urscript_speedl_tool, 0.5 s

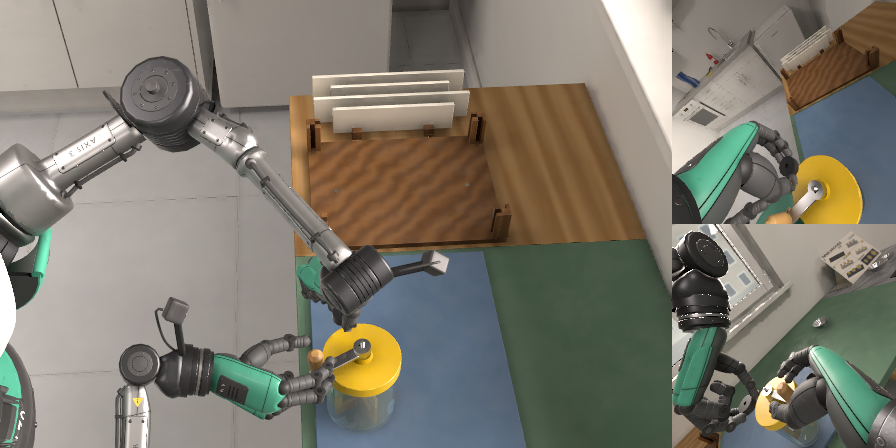R -35 955 628, 73 29 62, 64 2 -76, 35, tips 15 22 124, 24 71 125, 6 72 125, -10 40 66, -21 39 60. L 4 947 694, 0 100 -2, 28 -1 -96, 22, tips 15 -26 124, 24 -64 125, 6 -63 126, -10 -43 56, -22 -42 51. Base. Camera 1146, 0 74 67, 100 1 0

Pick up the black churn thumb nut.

speedl(in_tool([0.000, 0.000, 0.000, 0.00, 0.00, 0.00]), a=5) # right
rq_move(161) # right
set_thumb([0.000, 0.000, 0.000]) # right
set_index([0.000, 0.000, 0.000]) # right
set_middle([0.000, 0.000, 0.000]) # right
set_ring([0.000, 0.000, 0.000]) # right
set_little([0.000, 0.000, 0.000]) # right
speedl(in_tool([0.026, 0.067, -0.009, -0.01, -0.01, -0.70]), a=5) # left
rq_move(235) # left
set_thumb([-0.002, -0.001, 0.000]) # left
set_index([0.000, 0.000, 0.000]) # left
set_middle([0.000, 0.000, 0.000]) # left
set_ring([0.000, 0.000, 0.000]) # left
set_little([0.000, 0.000, 0.000]) # left
set_base([0.000, 0.000, 0.000])
